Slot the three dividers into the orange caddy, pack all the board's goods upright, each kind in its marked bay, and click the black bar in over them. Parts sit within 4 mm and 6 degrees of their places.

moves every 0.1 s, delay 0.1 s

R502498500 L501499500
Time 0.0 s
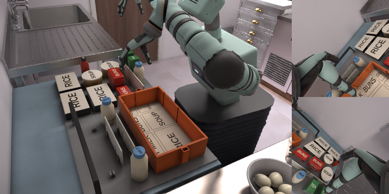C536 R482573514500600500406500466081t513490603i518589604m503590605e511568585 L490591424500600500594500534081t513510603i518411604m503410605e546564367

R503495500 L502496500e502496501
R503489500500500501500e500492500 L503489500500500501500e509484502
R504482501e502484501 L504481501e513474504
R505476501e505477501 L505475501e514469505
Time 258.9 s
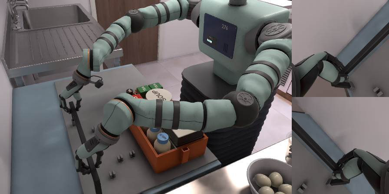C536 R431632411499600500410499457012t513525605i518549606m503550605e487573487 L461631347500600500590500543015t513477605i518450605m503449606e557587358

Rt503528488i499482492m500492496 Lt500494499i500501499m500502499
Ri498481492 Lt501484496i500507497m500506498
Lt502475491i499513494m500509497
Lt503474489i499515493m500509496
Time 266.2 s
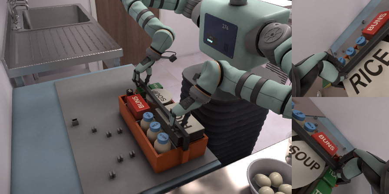C536 R496624444501600500410501457010t512528604i514550605m503551605e480551512 L525624380501600500591499542010t513474604i517451605m504451605e602575340

Rt505526489i502479491m501493497
hold
hold
hold
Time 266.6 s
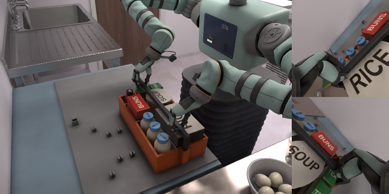C536 R496624444501600500410501457011t513527604i518549606m503550605e480551513 L525624381501600500591499542011t513474604i517451605m504451605e602574340

R501498500t502521492i499485494m500495498 L501498500t502481494i500511496m500509496
Rt500507498i500495498m500498499 Lt501493499i500504499m500503499
Rt500499500i500501500m500501500 Lt500501500i500499500m500499500
Rt500499500i500501500m500502500 Li499499500m500499500
R501496500t500499500i499502500m500502500 L501496500t500501499i499498499m500498499
R501492501t500499500i500502500m500503500 L501492500t500502500i500498500m500498500
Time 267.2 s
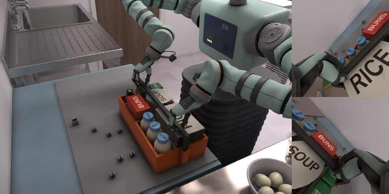C536 R496624444501600500410501457015t513524605i518552606m503552605e480551512 L525623380501600500590499543015t513476604i517449605m504449605e602574340

R501486501t500495500i500507500m500505500 L501486501t500505500i500494500m500493500
R501481502t500489499i500511499m500510500 L502481501t500510500i500490501m500489501
R501474507t500492500m500508500 L505474499t500507500i500491500m500491500
R502468511 L509468496t499503500
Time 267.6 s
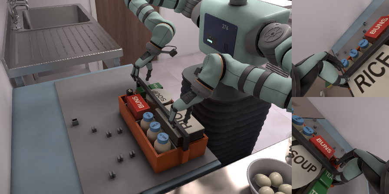C536 R496616445501600500410501457032t512516604i517561605m503561605e481545515 L526616379501600500590499543032t513484604i517440605m504440605e604568340

R503463516t500499500i500502500 L513462494i501497500
R503460520 L516459491
R503459521t500501500 L517459490
R502460519 L516460491
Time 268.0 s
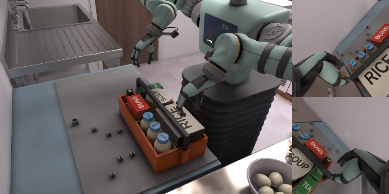C536 R497599452501600499410500457034t512516604i517563605m503562605e485533527 L533599375501600500590499543034t512484604i518438605m504438605e615553342

R502466516 L513466493
R501474513 L510473494
R500482509 L506481495
R501488506 L504489498
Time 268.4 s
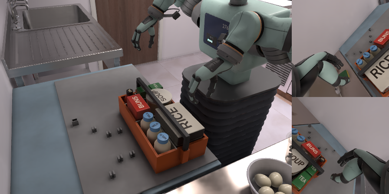C536 R497587458501600500410501457034t512516605i517563605m503562605e490527536 L537587372501600500590499543034t512484604i518438605m504438605e624545347

L502495499
L501497500
hold
hold
hold
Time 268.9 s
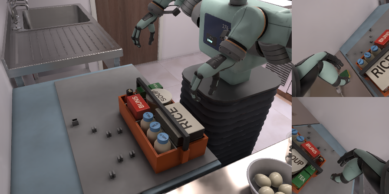C536 R497586458501600500410501457034t512516605i517563605m503562605e490526536 L537586372501600500590499543034t512484604i518438605m504438605e625544347

hold
R500499501
hold
hold
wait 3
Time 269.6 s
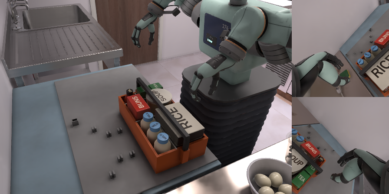C536 R497586458501600500410501457034t512516605i517563605m503562605e490526536 L537586372501600500590499543034t512484604i518438605m504438605e625544347

hold
hold
hold
hold
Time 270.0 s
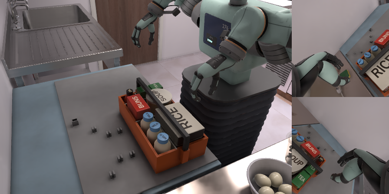C536 R497586458501600500410501457034t512516605i517563605m503562605e490526536 L537586372501600500590499543034t512484604i518438605m504438605e625544347

done
